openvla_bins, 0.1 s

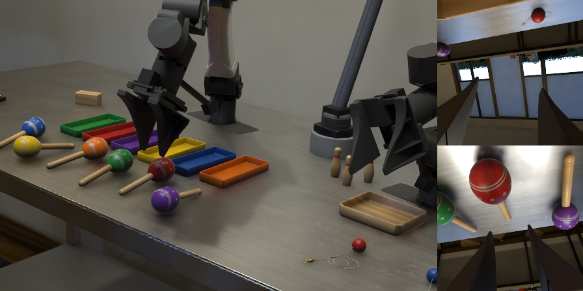R -114 3 1291, -37 92 -12, 79 24 -57, 43. L 243 37 1162, -76 42 -49, 52 -3 -85, 75. Camera 479, 6 -95 -30

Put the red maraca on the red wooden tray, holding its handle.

126 134 128 129 128 127 146 128 128 128 128 128 128 255
